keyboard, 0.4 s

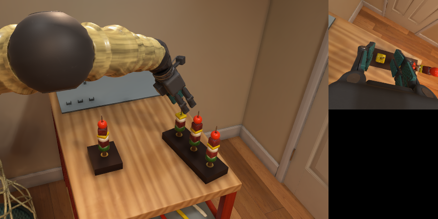R 91 631 919, 43 86 29, 55 0 -84, 52. Base. Camera 803, 3 59 81, 100 -5 0

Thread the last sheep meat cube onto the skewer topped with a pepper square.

> a34 r47 w47
